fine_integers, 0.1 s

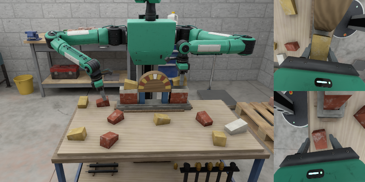R 363 -316 83, -5 26 -96, 98 19 0, 70. L 404 152 192, 0 1 -100, -100 2 0, 52. Base. Camera 1513 -155 661, -90 4 -43, 4 100 0
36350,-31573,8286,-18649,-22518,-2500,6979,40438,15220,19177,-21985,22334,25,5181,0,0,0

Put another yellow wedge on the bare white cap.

36304,-31245,6026,-18649,-22511,-2504,6979,40527,14771,18262,-22032,22376,15,4179,-2,2,3
